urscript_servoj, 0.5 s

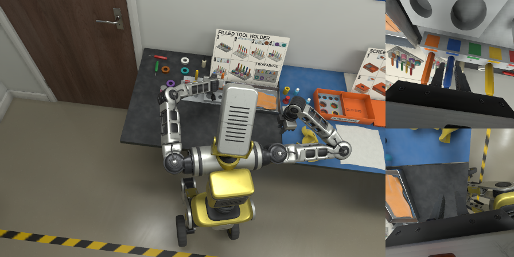R joints 115 95 -75 141 121 -115 -33, 208 -325 182, 0 0 -100, -100 7 0, 25. L joints 106 2 -119 75 -118 44 -102, 621 -66 89, 71 -23 -67, 31 95 0, 26. Torso joints 305. Base. Camera -418 274 1387, 48 -12 -87, -13 -99 6
servoj([2.0035, 1.6632, -1.3169, 2.4695, 2.1192, -2.0074, -0.5771]) # right
rq_move(198) # right
servoj([1.8422, 0.0387, -2.0768, 1.3144, -2.0565, 0.7610, -1.7887]) # left
rq_move(196) # left
set_torso([0.305])
set_base([0.000, 0.000, 0.0000])

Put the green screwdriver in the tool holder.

servoj([1.9368, 0.1311, -2.0484, 1.5145, -2.0436, 0.8572, -1.6899]) # left
rq_move(184) # left
set_base([0.000, 0.000, -0.0003])
